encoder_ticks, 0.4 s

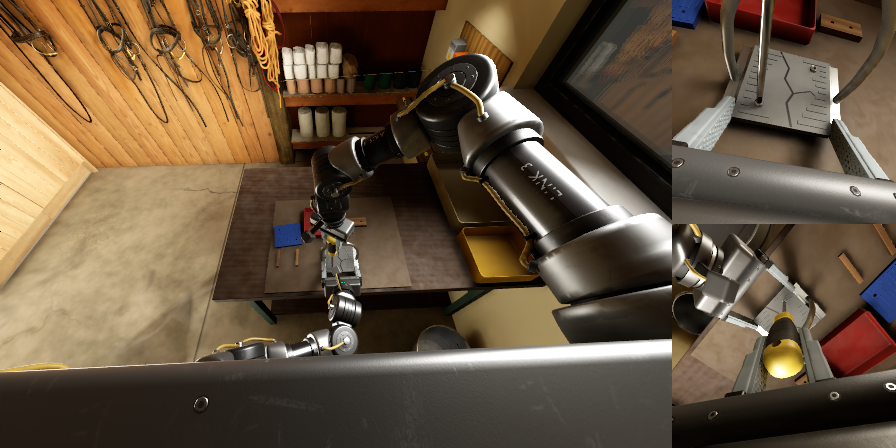R joints 95 -6 -128 90 -51 5 -141, 475 -8 204, 0 0 -100, 54 84 0, 32. L joints 12 -7 -78 63 61 -38 -154, 457 -33 34, 82 1 -57, 1 -100 0, 101. Torso joints 932. Base. Head -2 55. Camera 121 -3 817, 57 -2 -82, -4 -100 0
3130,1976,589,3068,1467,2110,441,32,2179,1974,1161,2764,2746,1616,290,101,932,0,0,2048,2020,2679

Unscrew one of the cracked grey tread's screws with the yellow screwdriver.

3111,1999,643,3075,1411,2085,697,0,2179,1974,1160,2763,2746,1618,290,91,932,0,0,2048,2019,2679
